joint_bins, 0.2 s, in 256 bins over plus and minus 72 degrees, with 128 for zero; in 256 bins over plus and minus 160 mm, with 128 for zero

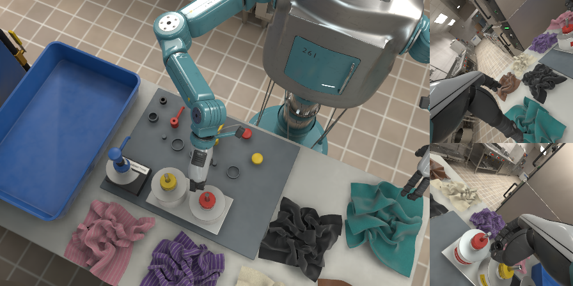R joints 86 37 -78 90 57 -72 49, 588 -174 1133, -1 0 -100, 99 10 -1, 19, tips 15 30 124, 24 64 125, 7 64 125. L joints 85 80 -54 134 79 -89 52, 381 318 1243, 0 0 -100, -100 0 0, 96, tips 15 12 123, 21 -106 124, 4 -106 125. Torso joints 423. Base. Camera 868 -6 2198, -34 -16 -93, -43 90 0

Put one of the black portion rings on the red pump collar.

131 119 127 115 129 130 125 11 128 128 128 128 128 128 128 128 128 128 128 128 128 128 128 128 255 128 128 128 128 128 128 128 128 128 128 128 128 128
